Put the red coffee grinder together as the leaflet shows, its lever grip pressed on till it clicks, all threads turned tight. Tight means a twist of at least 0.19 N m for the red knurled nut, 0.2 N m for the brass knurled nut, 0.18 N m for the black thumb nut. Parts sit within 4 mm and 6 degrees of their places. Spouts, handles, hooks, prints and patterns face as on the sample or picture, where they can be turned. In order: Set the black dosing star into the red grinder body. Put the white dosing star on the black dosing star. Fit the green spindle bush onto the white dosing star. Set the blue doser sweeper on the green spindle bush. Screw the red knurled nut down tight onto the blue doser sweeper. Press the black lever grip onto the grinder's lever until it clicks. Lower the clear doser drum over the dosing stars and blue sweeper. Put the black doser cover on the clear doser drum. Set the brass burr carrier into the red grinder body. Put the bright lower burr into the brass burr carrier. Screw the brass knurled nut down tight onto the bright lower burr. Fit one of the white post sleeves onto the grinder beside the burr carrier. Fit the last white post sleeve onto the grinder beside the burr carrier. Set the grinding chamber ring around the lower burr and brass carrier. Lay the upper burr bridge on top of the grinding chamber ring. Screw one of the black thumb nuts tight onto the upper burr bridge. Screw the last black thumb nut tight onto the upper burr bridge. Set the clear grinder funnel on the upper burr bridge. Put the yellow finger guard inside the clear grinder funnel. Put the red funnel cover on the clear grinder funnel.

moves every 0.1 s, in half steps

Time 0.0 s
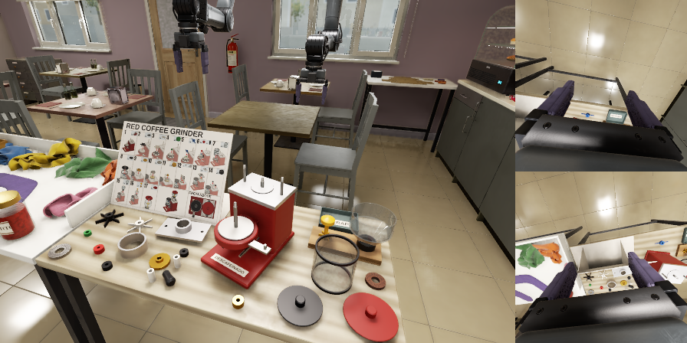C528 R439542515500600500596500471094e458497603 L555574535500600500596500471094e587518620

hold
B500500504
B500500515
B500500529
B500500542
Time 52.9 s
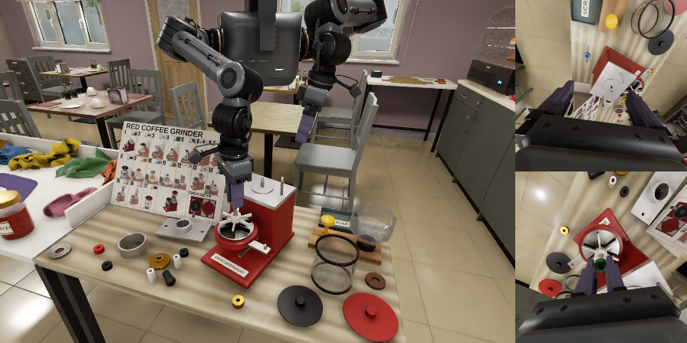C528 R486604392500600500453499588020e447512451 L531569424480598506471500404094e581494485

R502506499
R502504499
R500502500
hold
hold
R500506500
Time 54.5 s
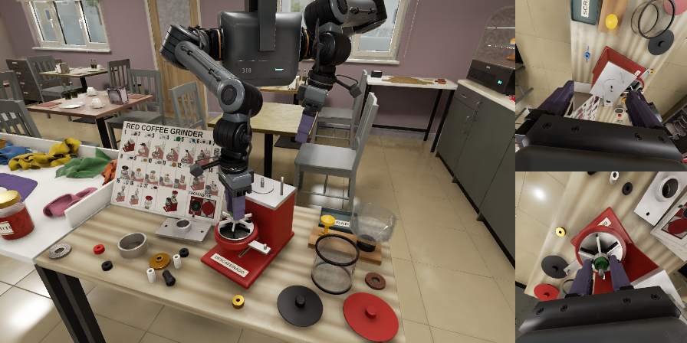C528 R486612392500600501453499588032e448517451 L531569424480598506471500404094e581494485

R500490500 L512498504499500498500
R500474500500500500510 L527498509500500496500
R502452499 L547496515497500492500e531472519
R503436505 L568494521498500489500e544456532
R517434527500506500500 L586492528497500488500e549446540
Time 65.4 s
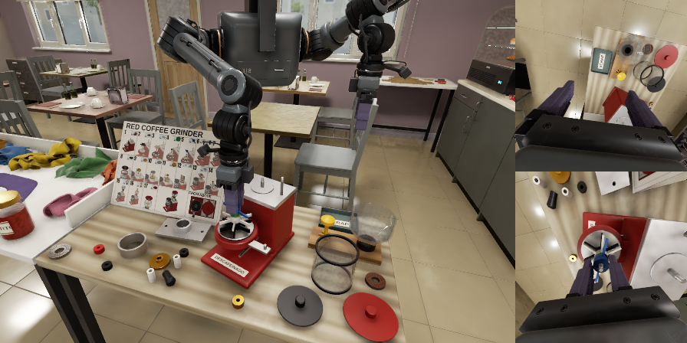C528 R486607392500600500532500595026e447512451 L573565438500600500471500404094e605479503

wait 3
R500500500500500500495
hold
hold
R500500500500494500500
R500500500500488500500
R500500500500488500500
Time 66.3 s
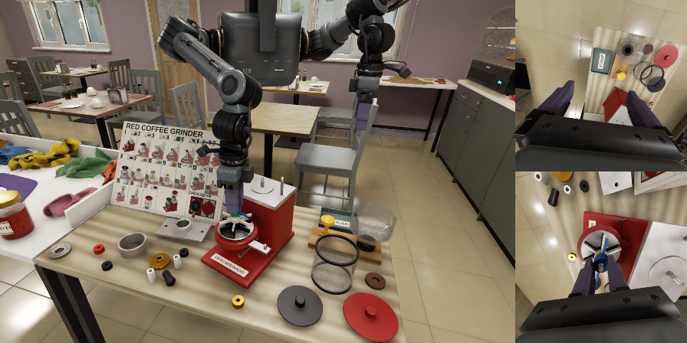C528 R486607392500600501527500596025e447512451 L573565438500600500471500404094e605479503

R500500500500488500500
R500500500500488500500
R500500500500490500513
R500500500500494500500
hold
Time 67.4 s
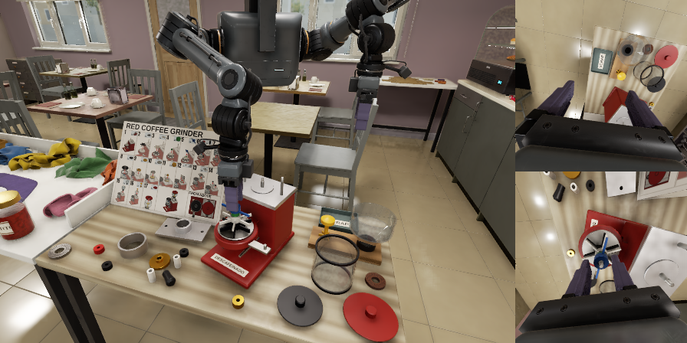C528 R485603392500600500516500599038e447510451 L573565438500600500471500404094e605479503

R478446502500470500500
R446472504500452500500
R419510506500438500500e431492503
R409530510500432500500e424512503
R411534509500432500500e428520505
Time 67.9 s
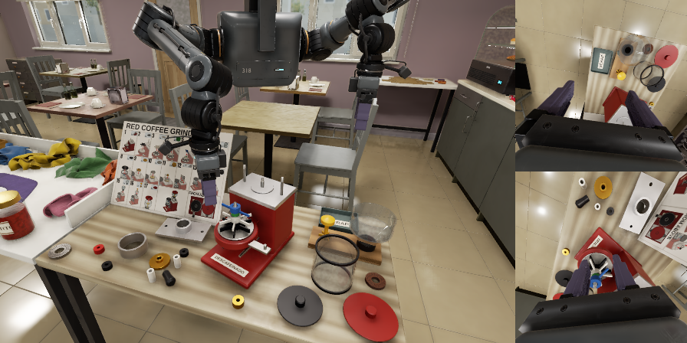C528 R467602394500600500464500593042e432505453 L573565438500600500471500404094e605478503

R412534506500432500500e430522509
R410534507500432500500e432522512
R410534507500432500500e436522514
R411536509500430500500e440522517
R413534508500430500500e447526517
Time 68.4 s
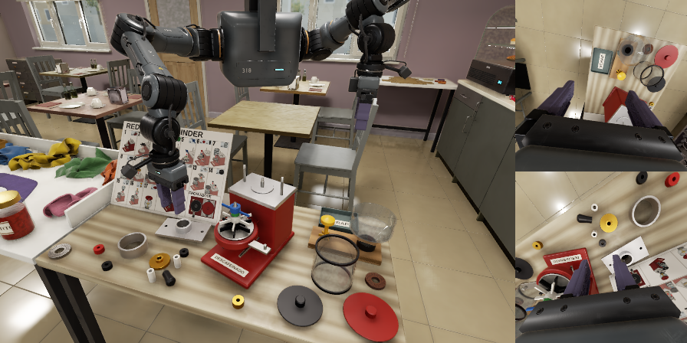C528 R442612396500600500414500551042e414511457 L573565438500600500471500404094e605478503

R410536507500432500500e446526520
R410534507500432500500e449522520
R410534507500432500500e453524520
R413534505500432500500e461526517
R413536508500432500500e465528520
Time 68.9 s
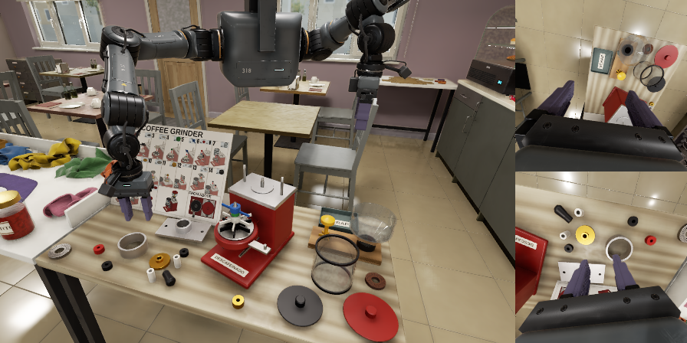C528 R417621399500600500401500489042e401518462 L573565438500600500471500404094e605479503

R411534509500430500500e468526520
R410534507500430500500e476520515
R410534507500432500500e481520512
R412534506500432500500e485526514
R414538507500432500500e492532510
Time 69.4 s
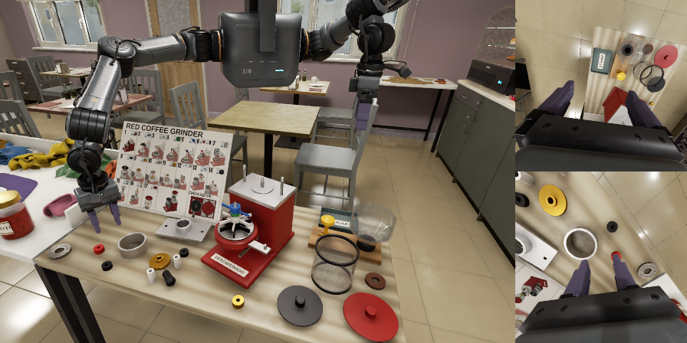C528 R392631401500600501428500430042e394525466 L573565437500600500471500404094e605479503

R422542507500436500500e502536506
R446546504499446498500e511536498
R471550502500460500500
R489540502498480501500
R498526501
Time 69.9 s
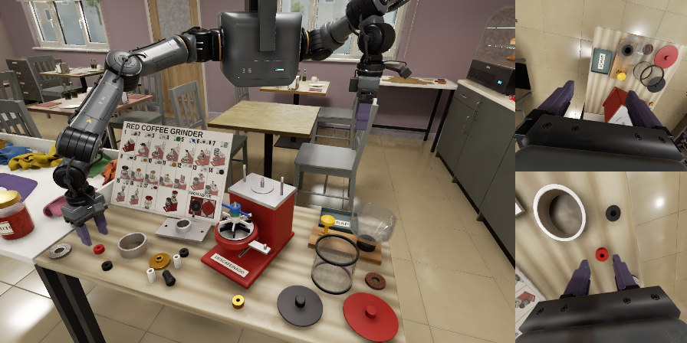C528 R382642402500600500458500409042e397534466 L573565438500600500471500404094e605478503

R497512499500500500500
hold
hold
hold
hold
R502510499
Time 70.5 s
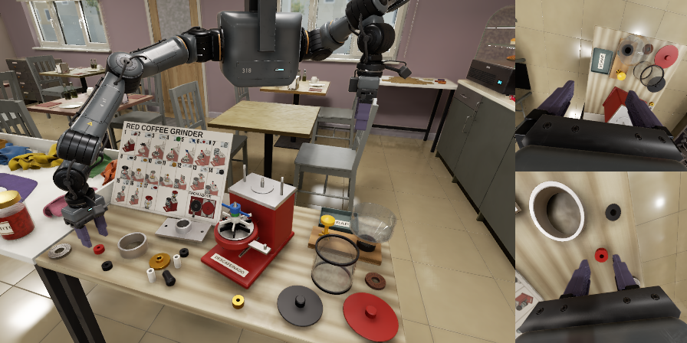C528 R381644402500600500458500409042e398536465 L573565438500600500471500404094e605478503

R501522497
R502538499500498500500
R500546500
R502536499
R501522497498500501500
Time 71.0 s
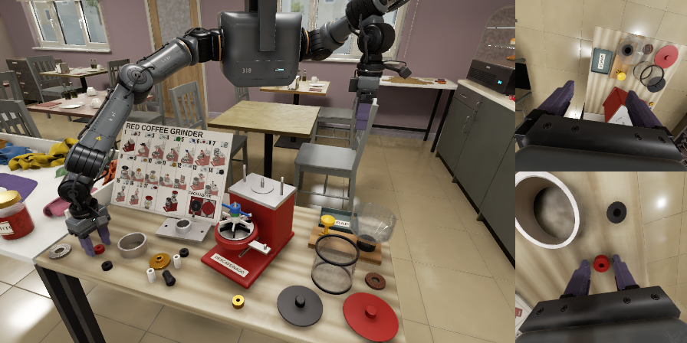C528 R382653402500600500459501409042e405545464 L573565438500600500471500404094e605478503

R499510498
hold
hold
R499500498500500500479
hold
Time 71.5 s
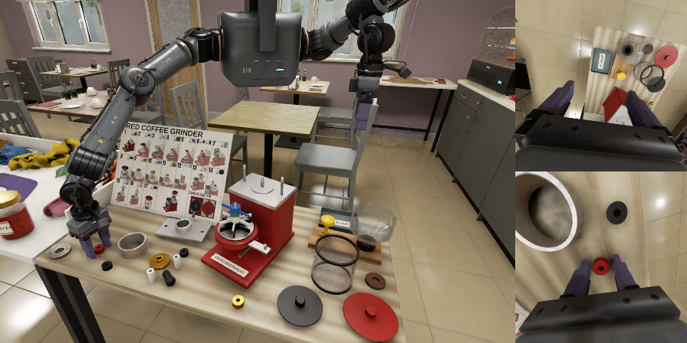C528 R381654401500600500459500409042e406546464 L573565438500600500471500404094e605478503

hold
hold
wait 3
R500500500500500500495
hold
hold
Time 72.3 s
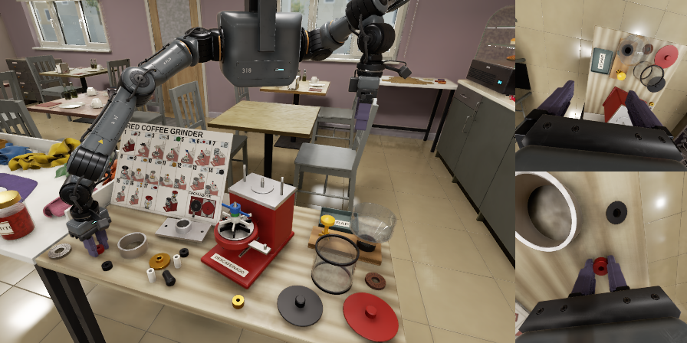C528 R381655401500600500459500409025e406546464 L573565438500600500471500404094e605478503

R500488500
R503472501
R513448499500494500500
R529432498500486500500
R559434496502480499500
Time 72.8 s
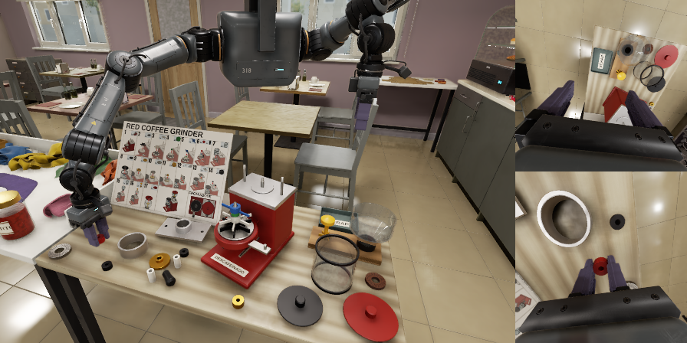C528 R386642401499600499466499406025e398535465 L573565438500600500471500404094e605478503

R584446494502478499500
R595452492500476500500
R596454494500476500500
R596454494502478499500
R595454492502478499500
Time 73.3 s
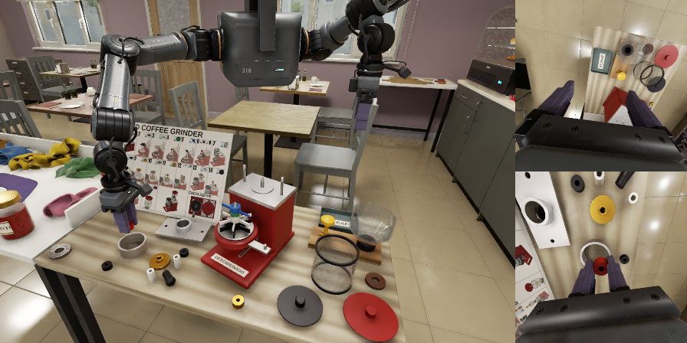C528 R410630399500600499485499401025e399524463 L573565438500600500471500404094e605478503

R595454492500478500500
R595452492501478502500
R595452492500478500500
R597454493500476500500
R596454494502476499500
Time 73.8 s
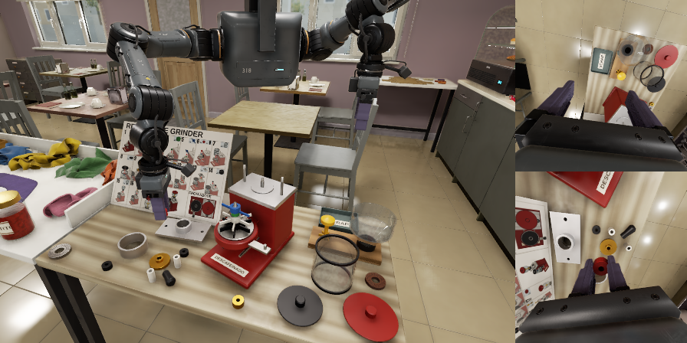C528 R439615397499600499510499401025e408516458 L573565438500600500471500404094e605478503

R596454491502478499500
R593454491500478500500
R595452492500478500500
R596454494500478500500
R595454492500478500500
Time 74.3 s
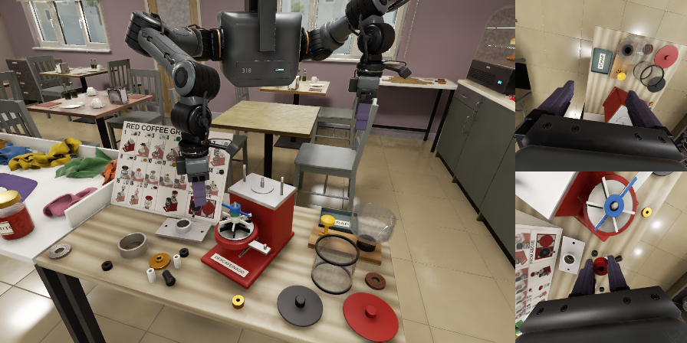C528 R466602394500600500531500405025e425510453 L573565438500600500471500404094e605478503

R595454492500478500500
R590460493500478500500
R574486494500480500500
R552514496500486500500
R528526499500492500500
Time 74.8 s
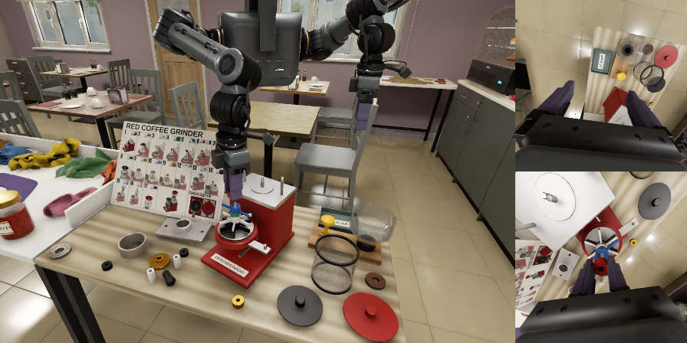C528 R485598393500600500546500411025e445508452 L573565437500600500471500404094e605478503

R509524499
R500514500
hold
hold
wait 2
R499502498
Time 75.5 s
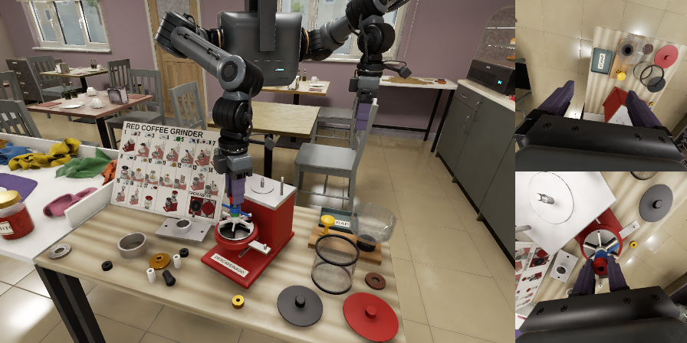C528 R486601393500600500548500412025e446510451 L573565438500600500471500404094e605478503

R499506498
R499510498
R500510500
R500510500
R500512500
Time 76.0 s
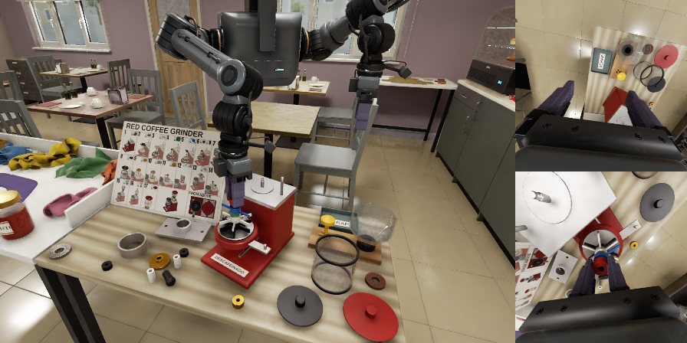C528 R486603392500600500548500412025e446511451 L573565438500600500471500404094e605478503

R500510500
hold
hold
R499500498500530500500
R499500498500562500500
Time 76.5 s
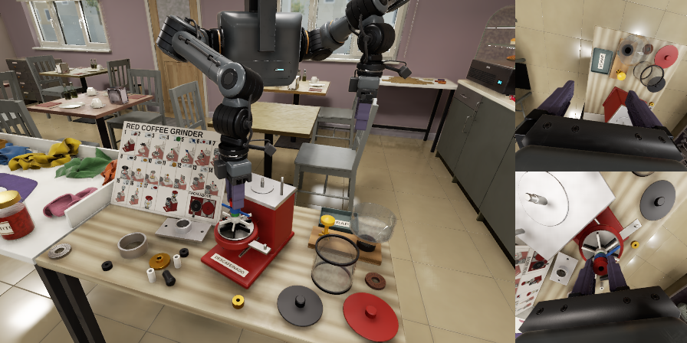C528 R486604392500600500539500408025e446512451 L573565438500600500471500404094e605478503

R499500498500584500500
R499500498500600500500e496510498
R499500498498606501500e500502500
R500500500500606500500e500502500
R498500501500606500500e497500499
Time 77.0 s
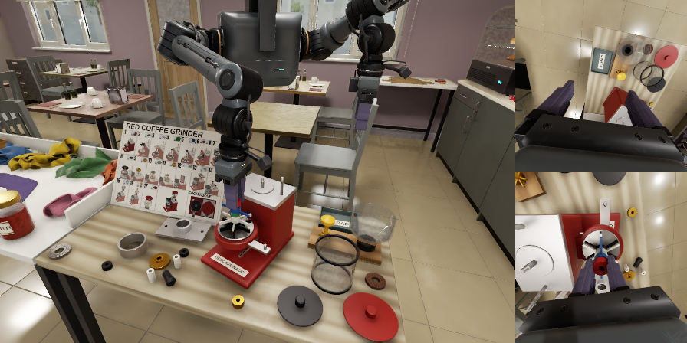C528 R486604392500600500450500414025e446515451 L573565438500600500471500404094e605478503

R498500501500606500500e497498499
R498500501500606500500e501498502
R498500501500606500500e501496502
R500500500500608500500e500498500
R501500502500608500500
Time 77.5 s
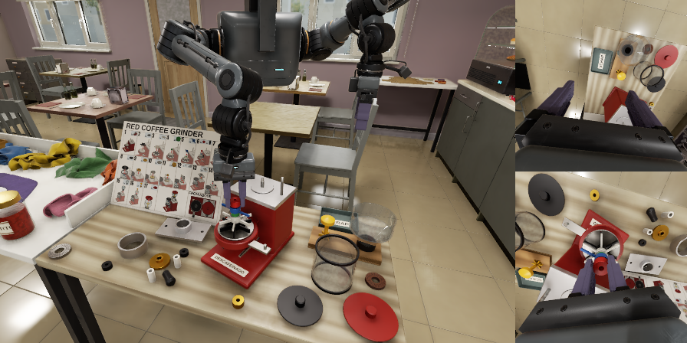C528 R486604392500600500400500498025e446514451 L573565437500600500471500404094e605478503

R501500502500606500500e497502499
R501500502500606500500e500494500
R501500502500606500500
R501500502500606500500e501502502
R501500502500606500500e500492500
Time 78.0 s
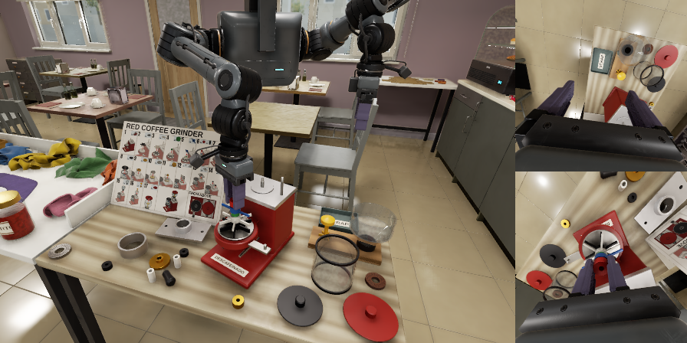C528 R486604392500600500446500584025e446515451 L573565437500600500471500404094e605479503

R501500502500608500500e497498499
R503500501500608500500e500504500
R503500501500606500500e503502501
R502500499500606500500e499500498
R502500499500606500500e496502498
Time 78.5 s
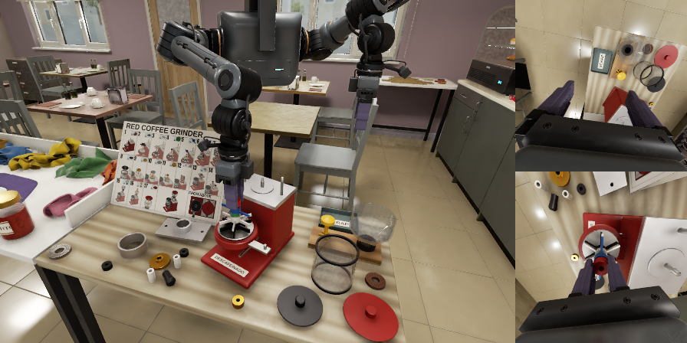C528 R486604392500600500545500589025e446515451 L573565438500600500471500404094e605478503

R502500499500606500500e496502498
R502500499500606500500e496500498
R502500499500608500500e500496500
R502500499500604500510
R501500497500590500500
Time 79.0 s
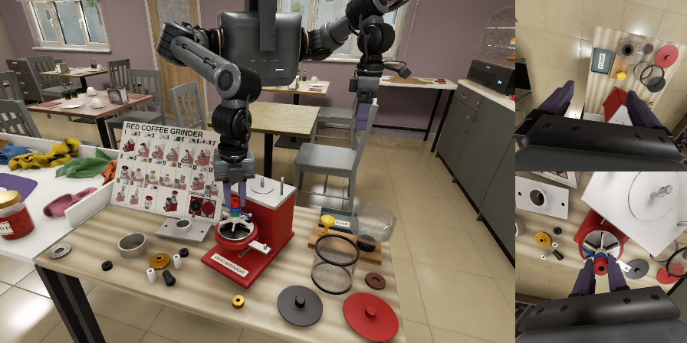C528 R486604393500600500600500509025e445516451 L573565438500600500471500404094e605478503

R501500497500572500500
R501500497498542501500
hold
hold
hold
hold
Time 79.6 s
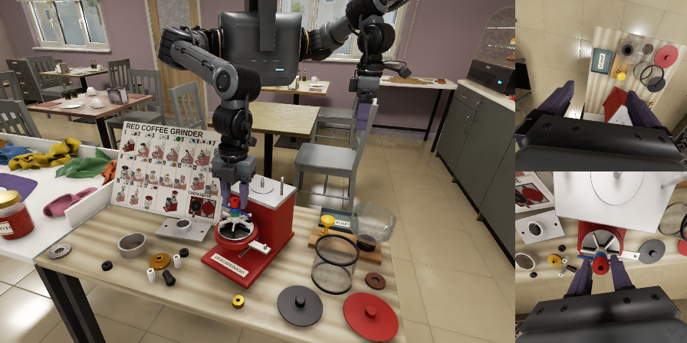C528 R486605392500600500597500475035e445518451 L573565438500600500471500404094e605478503

hold
R500500500500472500500
R500500500500442500500
R500500500500418500500e500480500
R498500501500404500500
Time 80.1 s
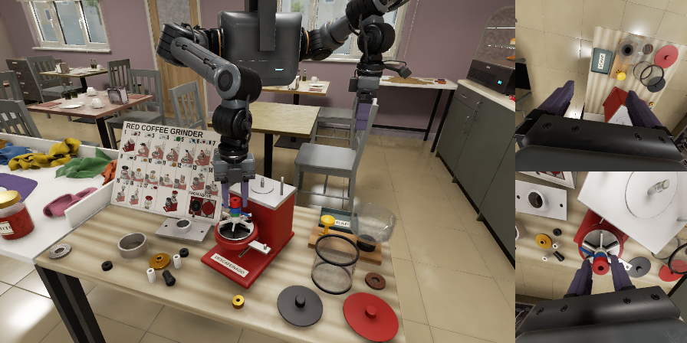C528 R486605392500600500599500514035e445516451 L573565438500600500471500404094e605478503

R500500500500400500500
R500500500500398500500
R500498500500396500500e507474503
R500500500500398500500
R500500500500398500500e508490502
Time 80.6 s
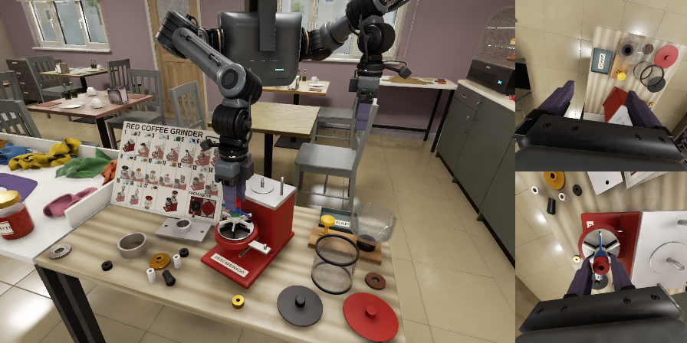C528 R486605392500600500534500594035e447510451 L573565438500600500471500404094e605478503

R500500500500398500500e503498501
R500500500500398500500e500500500
R500500500500398500500e500500500
R500500500500398500500e500500500
R500500500500396500500e500500500
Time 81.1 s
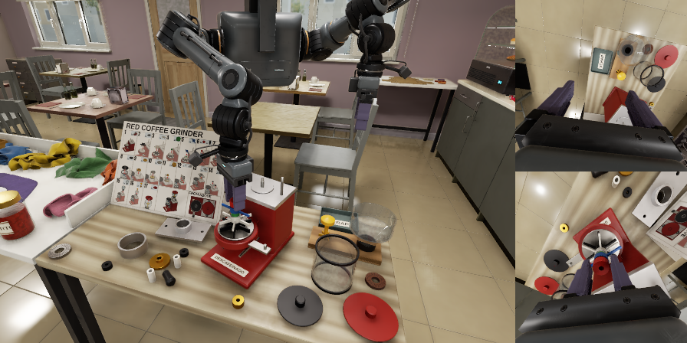C528 R486605392500600501440500580035e447509451 L573565438500600500471500404094e605479503

R500500500500396500500e500500500
R500500500500398500500e500500500
R500500500500398500500e497502499
R500500500500398500500
R500500500500398500500e500500500
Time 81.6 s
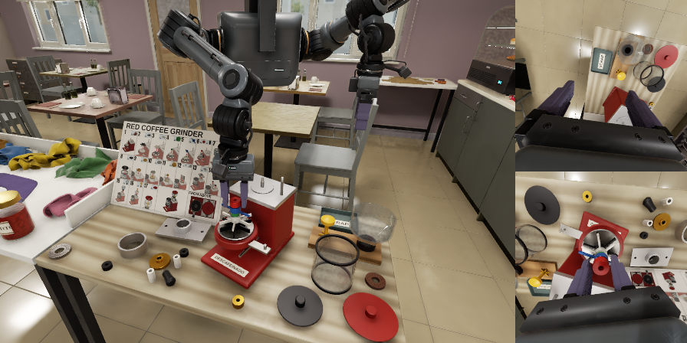C528 R486604392500600500400500494035e448509452 L573565438500600500471500404094e605479503

R500500500500396500500e497504499
R499502498500398500500e497502499
R500500500500398500500e500498500
R500500500500398500500e497502499
R500500500500396500500e500500500
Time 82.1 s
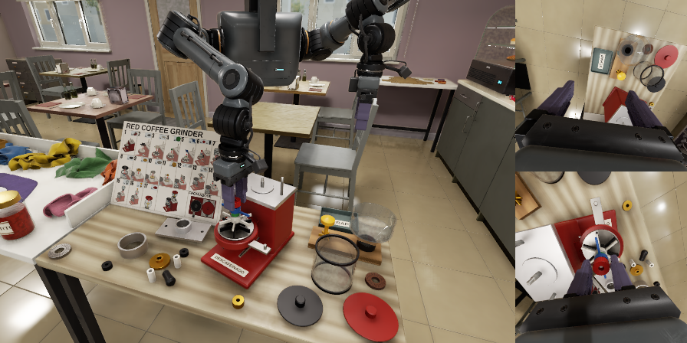C528 R486605392499600500450500413035e447510451 L573565438500600500471500404094e605478503

R500500500500398500500e500500500
R502498499500398500500e496496500
R500500500500398500500e496496500
R500500500500400500483
R500500500500412500500
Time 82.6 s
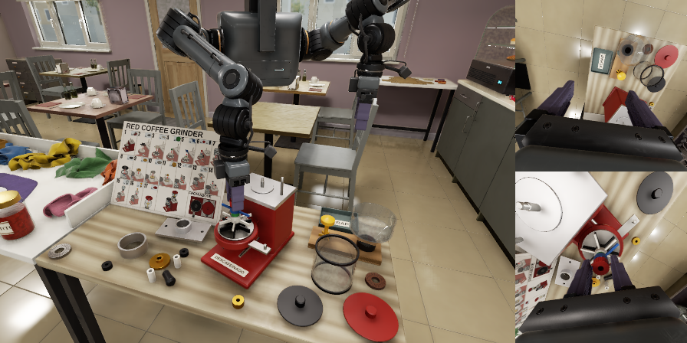C528 R486605392500600499535500406035e447508452 L573565438500600500471500404094e605479503

R500500500500430500500
R500500500500462500500
R500500500500488500500
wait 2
R500500500500500500492
hold
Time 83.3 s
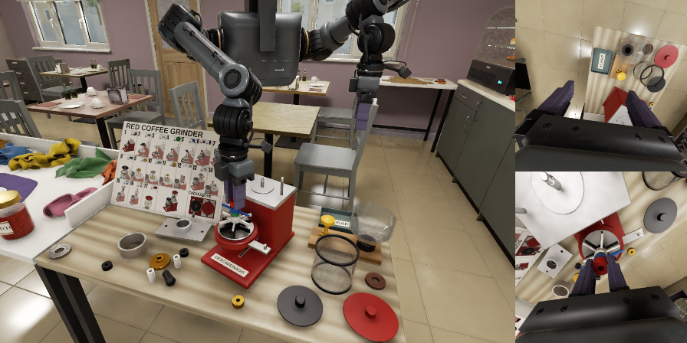C528 R486605392500600499564500423025e448506452 L573565438500600500471500404094e605479503

hold
R500500500500530500500
R500500500500560500500
R500500500500582500500
R500500500500596500500
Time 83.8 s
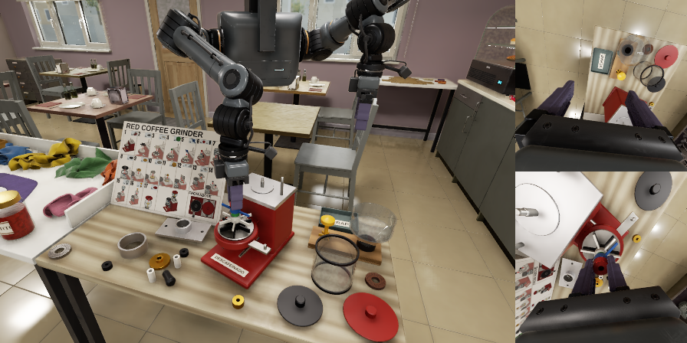C528 R486605392499600500529500404025e447509452 L573565438500600500471500404094e605479503

R500500500500600500500
R500500500500602500500
R500500500500602500500
R500500500500602500500
R500500500500602500500e496506498
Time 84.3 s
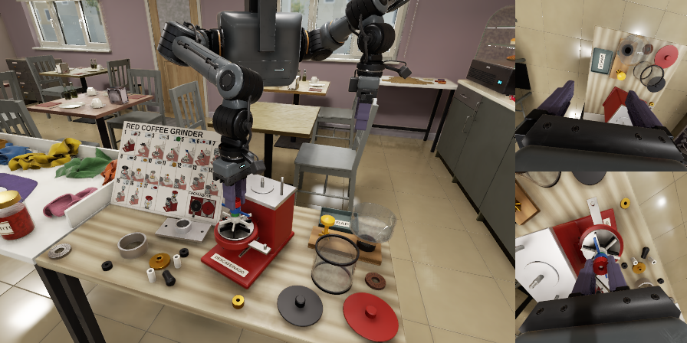C528 R486605392499600500437500423025e446515451 L573565438500600500471500404094e605479503

R500500500500602500500
R500500500500602500500e503498501
R500500500500604500500
R500500500500604500500e497496499
R500500500500602500500e497492499
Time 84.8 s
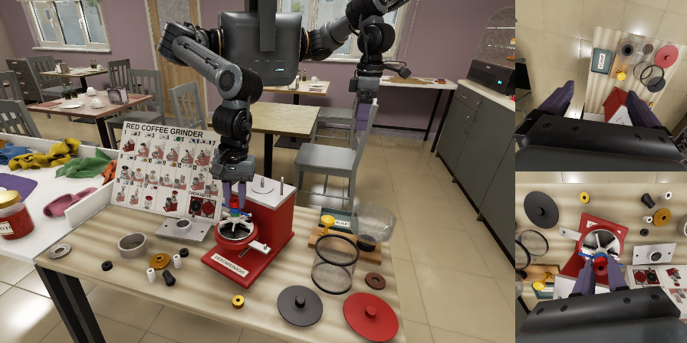C528 R486605392500600501401500511025e447515451 L573565438500600500471500404094e605479503

R500500500500602500500
R500500500500602500500e497502499
R500500500500602500500e501494502
R500500500500604500500
R500500500500604500500e498504501
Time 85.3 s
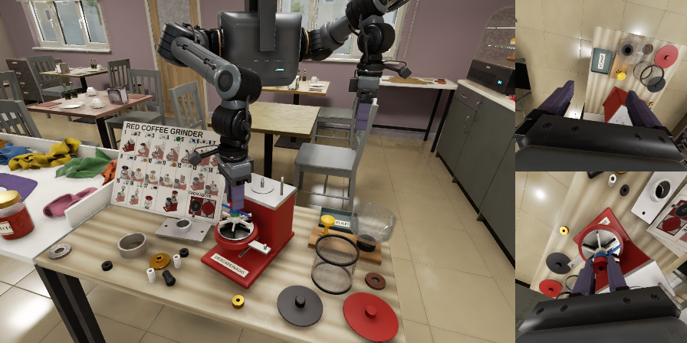C528 R486605392500600501454500589025e446516451 L573565438500600500471500404094e605478503

R500500500500602500500e497494499
R500500500500602500500
R500500500500602500500e498500501
R500500500500602500500e501494502
R500500500500604500500e501496502
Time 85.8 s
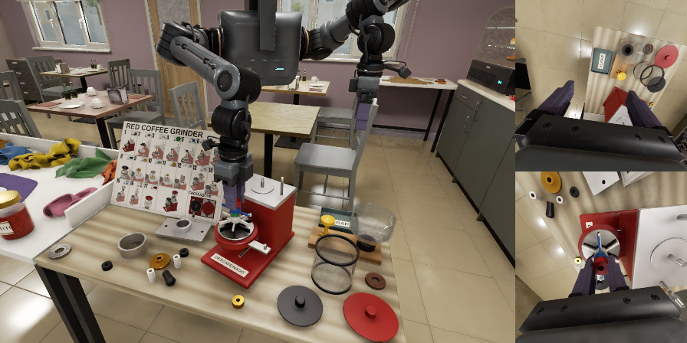C528 R486605392501600500557500582025e445515451 L573565438500600500471500404094e605478502

R500500500500604500500
R500500500500602500500e498502501
R500500500500602500500
R500500500500600500510e500500500
R500500500500588500500
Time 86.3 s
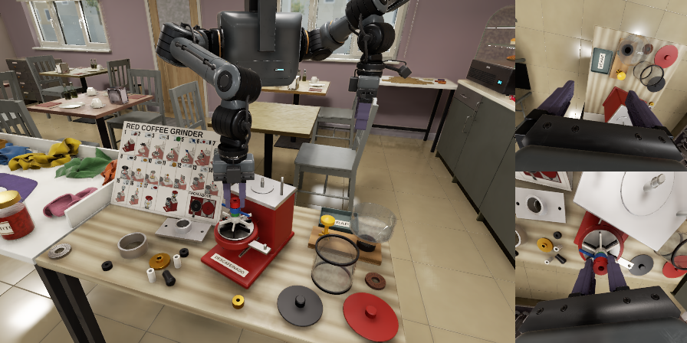C528 R486605392500600499600500500025e445516451 L573564438500600500471500404094e605478503

R500500500500568500500
R500500500500540500500
hold
hold
hold
hold
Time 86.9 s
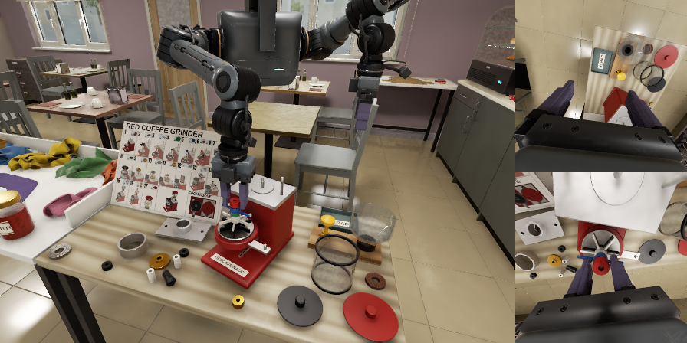C528 R486605392500600499597500475035e445517451 L573565438500600500471500404094e605478502

R500500500500472500500e500488500
R500500500500440500500
R500498500500418500500
R502498499500404500500
R500500500500398500500e507474503
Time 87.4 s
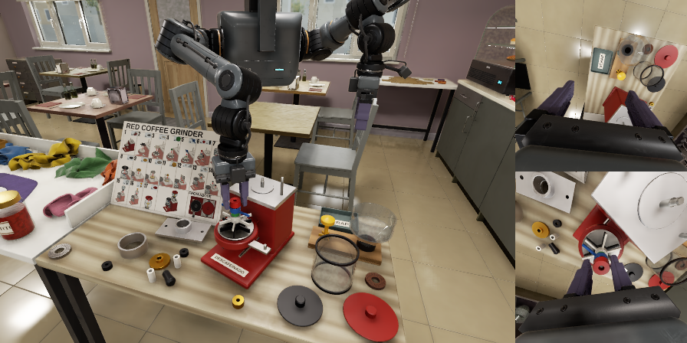C528 R486605392501600499591500542035e445514451 L573565438500600500471500404094e605478503

R501500502500398500500
R500500500500398500500
R500500500500398500500e503494501
R500500500500398500500e504504500
R500500500500398500500e504504500
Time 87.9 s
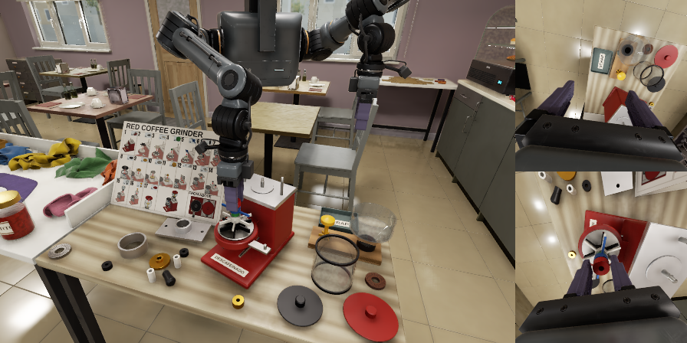C528 R486605392500600500515500599035e447510451 L573565438500600500471500404094e605478503

R500500500500398500500e500500500
R500500500500398500500e503498501
R500500500500398500500e500498500
R500500500500398500500e500498500
R500500500500396500500e500500500
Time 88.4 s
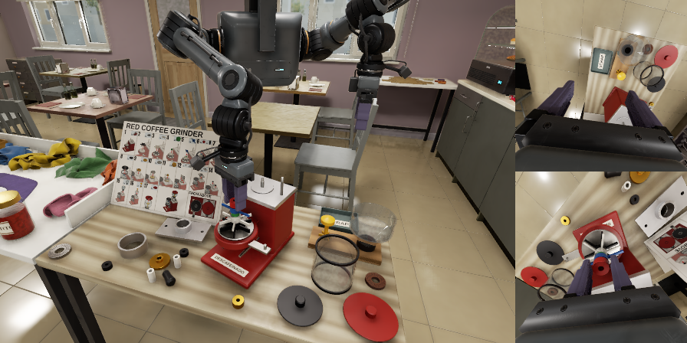C528 R486605392500600501433500574035e447509451 L573565438500600500471500404094e605478503

R500500500500396500500e500500500
R500500500500398500500e500500500
R500500500500398500500e500500500
R500500500500398500500e500500500
R500500500500398500500e500498500
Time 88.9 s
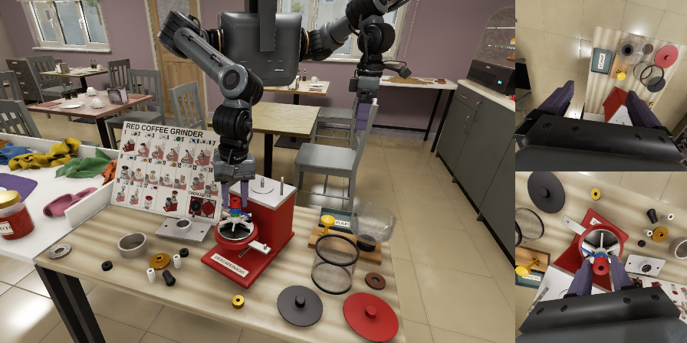C528 R486605392500600501403500475035e448510451 L573565438500600500471500404094e605479503

R500500500500396500500e500498500
R502500499500396500500e497500499
R500500500500398500500e497504499
R499500498500398500500e497504499
R500500500500398500500e497502499
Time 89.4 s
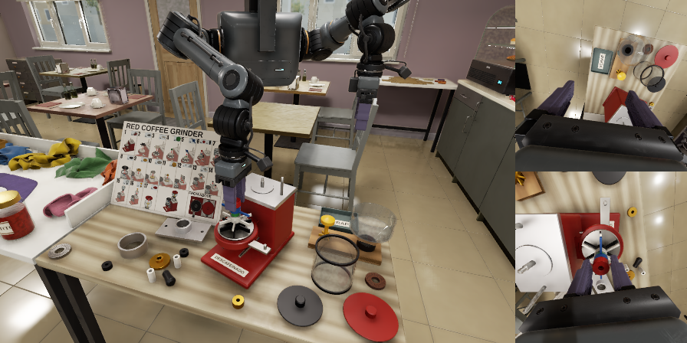C528 R486605392499600500468499405035e447510451 L573565438500600500471500404094e605479503

R500500500500398500500
R500500500500398500500e496496500
R500498500500400500483
R500500500502412499500
R502500499502430499500
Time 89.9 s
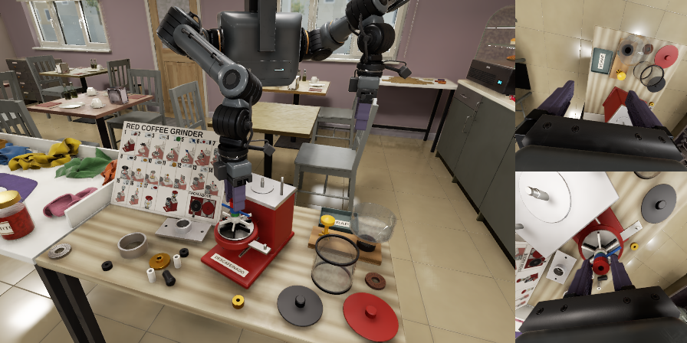C528 R486605392500600500555500416035e448508452 L573565438500600500471500404094e605478503

R500500500500462500500
R498500501500488500500
R500500500
hold
R500500500500502500492
hold
